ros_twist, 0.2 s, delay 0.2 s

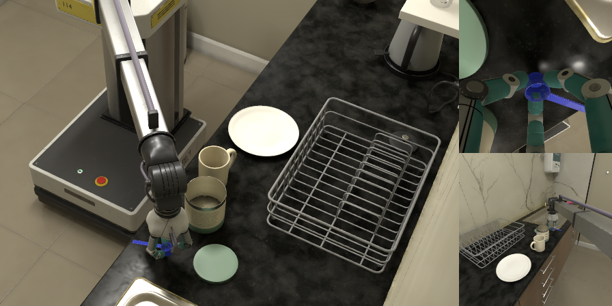R 708 648 35, 1 0 -100, 24 -97 0, 20, tips 0 -18 146, 16 9 146, -16 9 146. Camera 1471 1120 1344, -62 -27 -73, -46 88 6

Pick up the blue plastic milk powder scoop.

twist: {linear: {x: 0.000, y: 0.000, z: -0.034}, angular: {x: 0.00, y: 0.00, z: 0.00}}
gripper: {position: 0.005}
thumb: {thumb_x: 0.000, thumb_y: 0.000, thumb_z: 0.000}
index: {index_x: 0.000, index_y: 0.000, index_z: 0.000}
middle: {middle_x: 0.000, middle_y: 0.000, middle_z: 0.000}
